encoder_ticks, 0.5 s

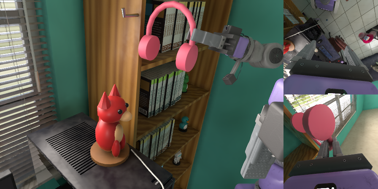R joints -9 -39 -1 135 -2 -16 -10, 369 -235 1496, 97 9 22, -12 98 14, 17. L joints -33 13 -12 60 -18 114 15, 377 173 1412, 0 0 -100, 0 100 0, 94. Torso joints 301. Camera 537 298 1600, -8 -88 -46, -100 5 7
1943,1602,2040,3580,2023,1871,1934,17,1673,2197,1911,2730,1849,3341,2218,94,301

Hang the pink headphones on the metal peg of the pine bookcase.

1902,1813,2005,3455,1969,1802,1971,0,1672,2196,1912,2731,1849,3341,2219,94,301
